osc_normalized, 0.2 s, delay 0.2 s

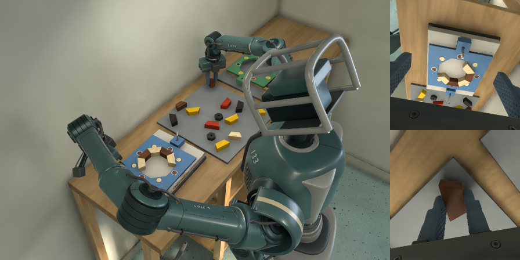R 479 -598 46, 1 1 -100, -73 -68 -1, 25. L 510 157 255, -7 -28 -96, 97 -26 0, 110. Base. Camera 6 758 1139, 27 -66 -70, -93 -38 0

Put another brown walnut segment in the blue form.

[0.005, 0.215, 0.166, -0.002, -0.009, 0.050, 1.00, 0.000, 0.000, 0.000, 0.000, 0.000, 0.000, -1.00, 0.000, 0.000, 0.000]
